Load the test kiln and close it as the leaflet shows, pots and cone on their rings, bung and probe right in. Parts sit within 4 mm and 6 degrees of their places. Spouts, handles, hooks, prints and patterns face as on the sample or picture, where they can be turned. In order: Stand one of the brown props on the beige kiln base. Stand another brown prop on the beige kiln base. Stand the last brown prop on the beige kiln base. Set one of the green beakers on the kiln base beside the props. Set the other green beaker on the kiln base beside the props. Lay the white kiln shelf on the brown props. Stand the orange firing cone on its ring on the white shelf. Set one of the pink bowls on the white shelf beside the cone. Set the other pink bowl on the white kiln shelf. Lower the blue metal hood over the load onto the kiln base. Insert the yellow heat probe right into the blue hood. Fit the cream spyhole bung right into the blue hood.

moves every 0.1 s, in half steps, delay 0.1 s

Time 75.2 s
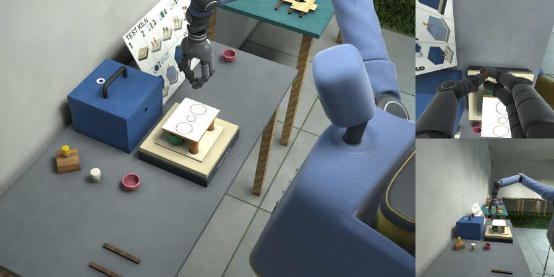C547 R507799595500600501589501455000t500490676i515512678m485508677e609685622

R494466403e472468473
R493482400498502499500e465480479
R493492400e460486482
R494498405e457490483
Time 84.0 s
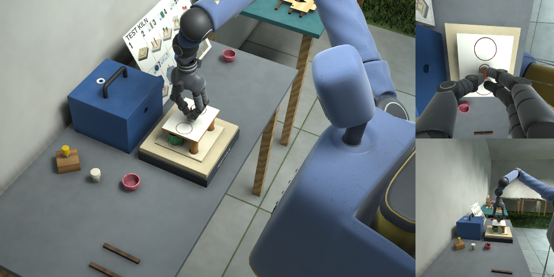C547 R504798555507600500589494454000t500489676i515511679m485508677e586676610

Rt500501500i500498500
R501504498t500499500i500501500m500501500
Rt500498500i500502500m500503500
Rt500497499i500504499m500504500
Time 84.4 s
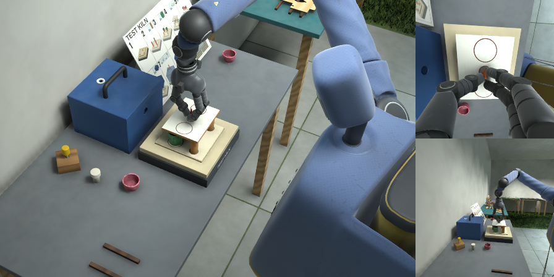C547 R504799556507600501589494454000t500487677i515512679m485509677e585677610

Rt500496500i500505500m500505500
Rt500490500i500511500m500511501
Ri500508500
hold
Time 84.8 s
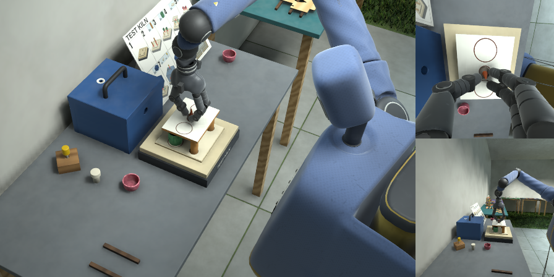C547 R504799556507600501589494454016t500480677i515520679m485517678e585677610

Ri500502499m500503500
Rt500499500m500502500
hold
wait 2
R499488497
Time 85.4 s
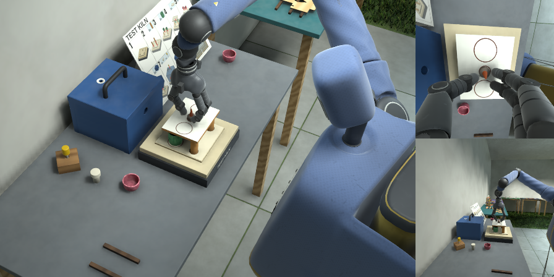C547 R504799556507600501589494454024t500476676i515523678m485522678e585677610

R499476497e509482493
R502470496e512478492
R500472496e511484494
R487474484e496488490
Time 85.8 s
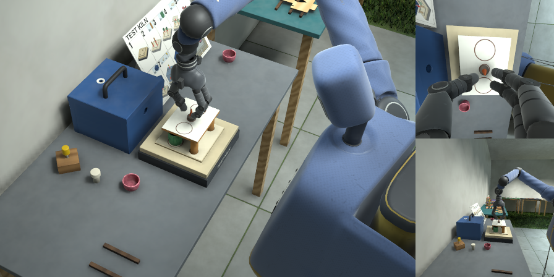C547 R504794556507600501589494454024t500476676i515523678m485523678e586674609

R470480468499500502500t500495500i500504500m500504500e475488481
R449492449t500487500i500512500m500513500e449492473
R433506436501498503500t500480500i500520500m500521500e426502465
R428524432t500482500i500519500m500519500e419512467
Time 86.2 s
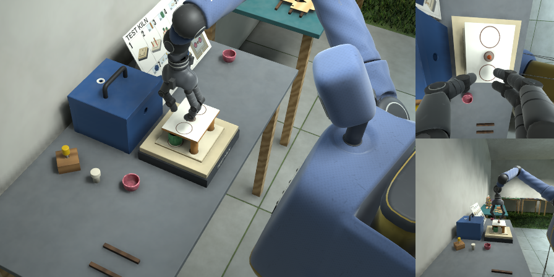C547 R495791548506600500589495454040t500468677i515530678m485530678e581671605

R434538434498498504500i500512500e420520468
R439552438
R444562442500500504500
R444568442500500504500
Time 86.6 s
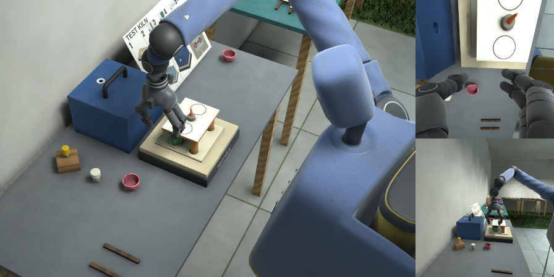C547 R481800534505600500589496455069t500454677i515545678m485545678e562675597

R443566444500498506500
R445568445e430542469
R447566446e432542466
R448562447500498504500e437544468
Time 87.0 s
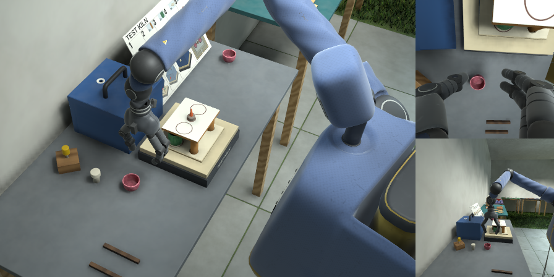C547 R468814523503600500590498456070t500453677i515545678m485545678e545685590

R454556453e446540469
R466542467500500504500e462530478
R477528478e477522488
R490516487e491512496
